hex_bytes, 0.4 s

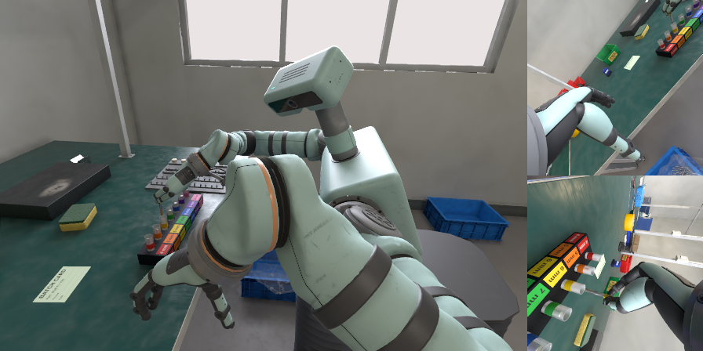R -253 373 618, -72 66 22, -35 -6 -94, 0, tips 13 31 104, 14 47 105, 6 37 59. L -87 301 235, 0 100 0, 98 0 -20, 81, tips 13 10 103, 18 -89 104, 3 -90 105. Base. Camera 494, 1 44 90, 100 -1 0

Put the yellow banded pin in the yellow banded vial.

9477E792280B81E7EBFF67FF8157F87FD7F47FC8007FF7EE800800800800800800000800800800800800800800800800800800800
